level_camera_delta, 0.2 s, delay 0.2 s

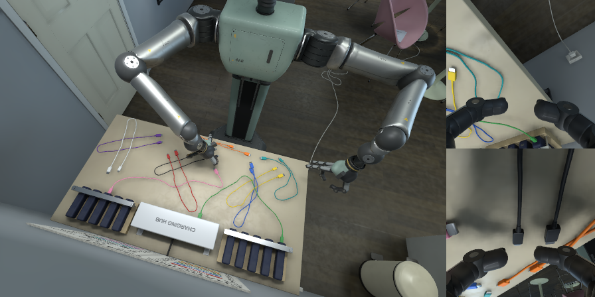R -2 939 454, 37 91 21, -37 -6 93, 25, tips 0 -22 129, 23 98 133, 0 21 131, -23 103 129. L 486 829 273, -20 97 -15, 58 0 -81, 25, tips 0 23 129, 23 -103 129, 0 -20 131, -23 -103 129. Base. Camera 966, 4 89 46, 100 -5 0

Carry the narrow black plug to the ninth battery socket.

R501525501500501500501t500499500i500504496m500500500r500500500 L500500500500500500501t500500500i500500500m500500500r500500500 B500500500
